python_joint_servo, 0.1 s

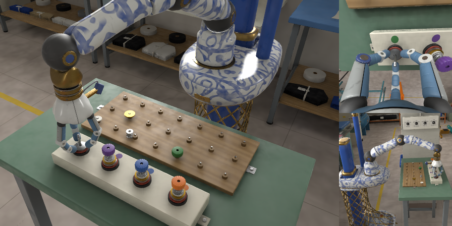R joints 0 57 -21 52 18 73 -75, 669 -102 946, 0 -1 -100, 53 85 -1, 27, tips 0 -22 146, 19 10 146, -18 11 146. Torso joints 543. Base. Camera 1065 374 1498, -69 -38 -62, -50 87 2
arm.servo_j([0.003, 0.996, -0.369, 0.913, 0.312, 1.277, -1.310])
arm.gripper.move(0.027)
arm.move_thumb(0.000, -0.022, 0.146)
arm.move_index(0.019, 0.010, 0.146)
arm.move_middle(-0.018, 0.011, 0.146)
torso.move(0.543)
base.move(0.000, 0.000, 0.000)

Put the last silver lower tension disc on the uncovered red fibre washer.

arm.gripper.move(0.035)
arm.move_thumb(0.000, -0.026, 0.147)
arm.move_index(0.022, 0.012, 0.147)
arm.move_middle(-0.022, 0.012, 0.146)
